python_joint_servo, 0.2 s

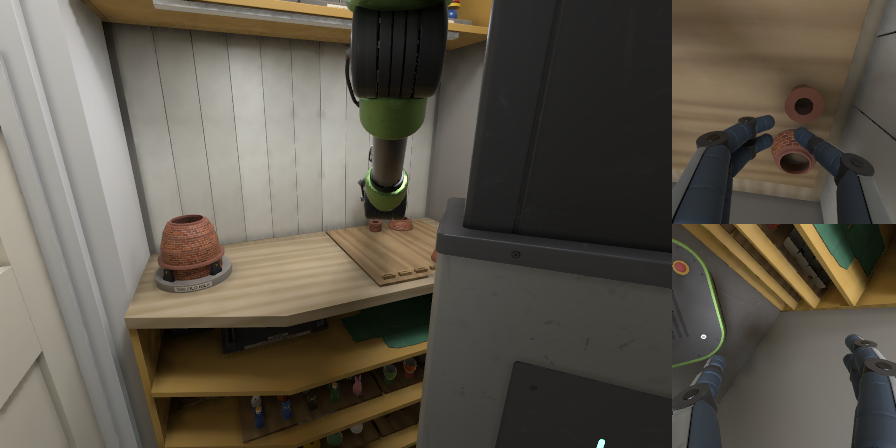R joints -25 -26 122 11 -105 27, 310 -108 737, 45 8 -89, 89 -4 45, 126, tips 0 -75 146, 12 74 147, -12 74 147. L joints 15 38 74 -11 -78 -151, 709 388 916, 1 -14 -99, 74 66 -9, 21, tips 0 20 145, 12 -19 146, -12 -19 147. Torso joints 585. Base. Camera -397 110 1239, 87 37 -32, 39 -92 0
right.servo_j([-0.443, -0.458, 2.123, 0.188, -1.832, 0.463])
right.gripper.move(0.126)
right.move_thumb(0.000, -0.075, 0.146)
right.move_index(0.012, 0.074, 0.147)
right.move_middle(-0.012, 0.074, 0.147)
left.servo_j([0.260, 0.659, 1.289, -0.187, -1.356, -2.641])
left.gripper.move(0.021)
left.move_thumb(0.000, 0.020, 0.145)
left.move_index(0.012, -0.019, 0.146)
left.move_middle(-0.012, -0.019, 0.147)
torso.move(0.585)
base.move(0.000, 0.000, 0.000)

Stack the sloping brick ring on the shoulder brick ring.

right.servo_j([-0.444, -0.460, 2.124, 0.188, -1.832, 0.465])
left.servo_j([0.228, 0.835, 0.969, -0.184, -1.356, -2.643])
left.gripper.move(0.022)
left.move_thumb(0.000, 0.021, 0.145)
